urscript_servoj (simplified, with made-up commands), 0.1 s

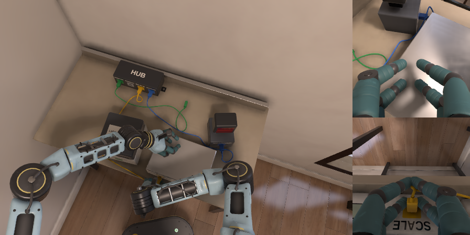R joints 54 28 -96 121 35 -100 33, 327 -76 30, 29 -18 -94, 49 87 -2, 0, tips 18 -4 130, 19 5 130, -19 14 130, -19 -11 130. L joints 89 2 -117 73 125 -28 50, 468 -167 107, 1 -65 -76, -100 -1 -1, 13, tips 19 15 131, 19 -15 131, -19 -15 131, -19 13 131. Torso joints 732. Base. Camera 191 -127 1084, 36 -7 -93, -18 -98 0
right: servoj([0.9410, 0.4915, -1.6784, 2.1125, 0.6127, -1.7399, 0.5829])
right: rq_move(255)
right: set_thumb([0.018, -0.004, 0.130])
right: set_index([0.019, 0.005, 0.130])
right: set_middle([-0.019, 0.014, 0.130])
right: set_ring([-0.019, -0.011, 0.130])
left: servoj([1.5586, 0.0387, -2.0441, 1.2783, 2.1861, -0.4866, 0.8655])
left: rq_move(224)
left: set_thumb([0.019, 0.015, 0.131])
left: set_index([0.019, -0.015, 0.131])
left: set_middle([-0.019, -0.015, 0.131])
left: set_ring([-0.019, 0.013, 0.131])
set_torso([0.732])
set_base([0.000, 0.000, 0.0000])

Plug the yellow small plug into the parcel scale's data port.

right: servoj([0.9497, 0.5068, -1.6718, 2.1038, 0.6126, -1.7275, 0.5663])
right: set_thumb([0.018, 0.029, 0.104])
right: set_index([0.019, -0.040, 0.084])
right: set_middle([-0.019, -0.032, 0.089])
right: set_ring([-0.019, 0.034, 0.088])
left: servoj([1.5309, 0.0307, -2.0454, 1.2539, 2.1868, -0.4926, 0.8484])
left: set_thumb([0.019, 0.016, 0.131])
left: set_middle([-0.019, -0.020, 0.133])
left: set_ring([-0.019, 0.024, 0.134])
